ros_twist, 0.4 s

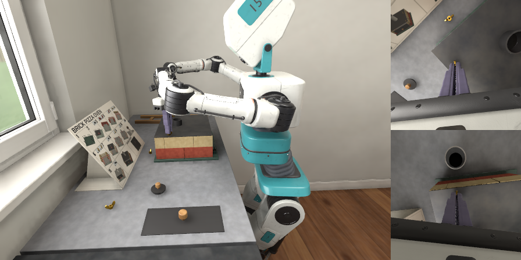R 517 -264 151, 1 0 -100, -99 11 -1, 3. L 473 8 151, 0 0 -100, -37 -93 0, 3. Base. Camera 211 901 521, 14 -92 -37, -99 -14 -3

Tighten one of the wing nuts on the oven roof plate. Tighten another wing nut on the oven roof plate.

right_twist: {linear: {x: 0.000, y: 0.000, z: 0.000}, angular: {x: 0.01, y: 0.01, z: -0.84}}
right_gripper: {position: 0.043}
left_twist: {linear: {x: -0.002, y: -0.001, z: -0.001}, angular: {x: 0.00, y: 0.00, z: -0.84}}
left_gripper: {position: 0.039}
cmd_vel: {linear: {x: 0.000, y: 0.000}, angular: {z: 0.000}}
